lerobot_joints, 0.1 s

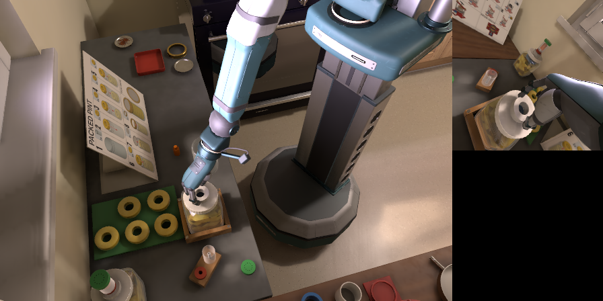R joints 0 61 100 -18 0, 638 19 951, 0 0 -100, 100 1 0, 18, tips -5 24 124, 34 68 126, 6 44 69. Torso joints 870. Base. Camera 868 432 1828, -36 -44 -82, -76 65 -2
{"j1.pos": -0.3, "j2.pos": 61.4, "j3.pos": 100.0, "j4.pos": -18.2, "j5.pos": 0.0, "grip.pos": 18, "thumb_x.pos": -4.9, "thumb_y.pos": 23.6, "thumb_z.pos": 124.5, "index_x.pos": 34.3, "index_y.pos": 68.0, "index_z.pos": 125.6, "middle_x.pos": 6.2, "middle_y.pos": 44.5, "middle_z.pos": 69.5, "t1.pos": 870.2, "forward.pos": 0.0, "left.pos": 0.0, "turn_left.pos": 0.0}

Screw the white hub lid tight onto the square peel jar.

{"j1.pos": -0.3, "j2.pos": 61.3, "j3.pos": 100.0, "j4.pos": -18.2, "j5.pos": 0.0, "grip.pos": 5, "thumb_x.pos": 10.1, "thumb_y.pos": 29.6, "thumb_z.pos": 124.5, "index_x.pos": 23.3, "index_y.pos": 61.0, "index_z.pos": 123.6, "middle_x.pos": 6.3, "middle_y.pos": 44.5, "middle_z.pos": 68.7, "t1.pos": 870.3, "forward.pos": 0.0, "left.pos": 0.0, "turn_left.pos": 0.0}
